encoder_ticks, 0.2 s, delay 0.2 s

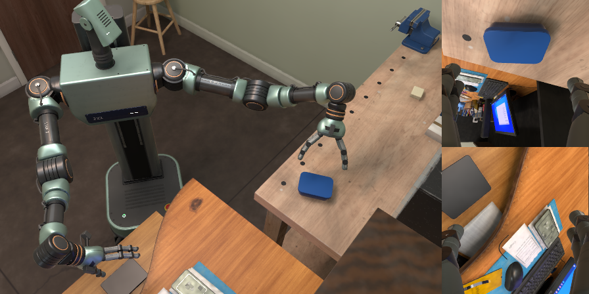R joints 72 -6 34 34 -104 -81, 681 -40 127, -6 57 -82, -9 81 57, 126, tips 0 -75 145, 12 73 147, -12 74 146. L joints 65 64 46 64 -108 -151, 514 677 244, 51 -30 -81, 50 87 0, 126, tips 0 75 145, 12 -74 146, -12 -74 147. Torso joints 538. Camera 1198 181 1292, -61 13 -78, 21 98 0
2871,1980,2438,2440,865,1126,126,0,-75,145,12,73,147,-12,74,146,2784,2780,2570,2777,821,330,126,0,75,145,12,-74,146,-12,-74,147,538

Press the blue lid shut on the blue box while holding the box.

2871,1980,2437,2440,866,1126,126,0,-75,145,12,74,146,-12,74,146,2801,2779,2564,2764,810,326,126,0,75,145,12,-75,146,-12,-75,147,538
